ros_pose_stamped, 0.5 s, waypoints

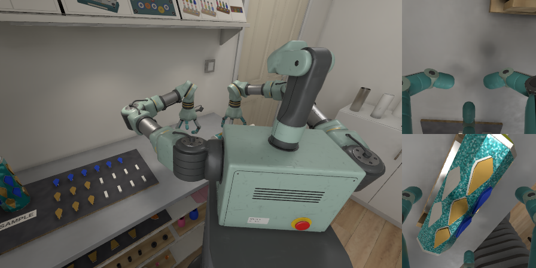R 573 20 117, -5 -4 -100, -77 -64 7, 138, tips 0 -77 146, 66 38 147, -66 38 147. L 513 271 124, 0 0 -100, -31 -95 0, 43, tips 0 29 132, 26 -15 133, -25 -15 133. Base. Camera -335 196 659, 84 0 -54, 3 -100 5
right_pose: {position: {x: 0.5733, y: 0.0205, z: 0.1168}, orientation: {x: 0.905, y: -0.425, z: -0.013, w: 0.030}}
right_gripper: {position: 0.1378}
right_thumb: {thumb_x: 0.0000, thumb_y: -0.0774, thumb_z: 0.1463}
right_index: {index_x: 0.0665, index_y: 0.0382, index_z: 0.1466}
right_middle: {middle_x: -0.0663, middle_y: 0.0383, middle_z: 0.1466}
left_pose: {position: {x: 0.5128, y: 0.2706, z: 0.1243}, orientation: {x: 0.987, y: -0.158, z: 0.001, w: 0.001}}
left_gripper: {position: 0.0430}
left_thumb: {thumb_x: 0.0000, thumb_y: 0.0295, thumb_z: 0.1324}
left_index: {index_x: 0.0258, index_y: -0.0147, index_z: 0.1325}
left_middle: {middle_x: -0.0254, middle_y: -0.0148, middle_z: 0.1328}
base: {forward: 0.0000, left: 0.0000, turn_left: 0.000}

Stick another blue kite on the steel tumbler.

right_pose: {position: {x: 0.5753, y: 0.0196, z: 0.0736}, orientation: {x: 0.905, y: -0.425, z: -0.016, w: 0.031}}
right_gripper: {position: 0.1143}
right_thumb: {thumb_x: 0.0000, thumb_y: -0.0645, thumb_z: 0.1463}
right_index: {index_x: 0.0559, index_y: 0.0319, index_z: 0.1467}
right_middle: {middle_x: -0.0557, middle_y: 0.0320, middle_z: 0.1466}
left_pose: {position: {x: 0.4864, y: 0.3357, z: 0.1182}, orientation: {x: 0.997, y: -0.075, z: 0.000, w: 0.002}}
left_thumb: {thumb_x: 0.0000, thumb_y: 0.0302, thumb_z: 0.1322}
left_index: {index_x: 0.0259, index_y: -0.0152, index_z: 0.1324}
left_middle: {middle_x: -0.0256, middle_y: -0.0152, middle_z: 0.1327}
base: {forward: 0.0002, left: 0.0000, turn_left: 0.000}
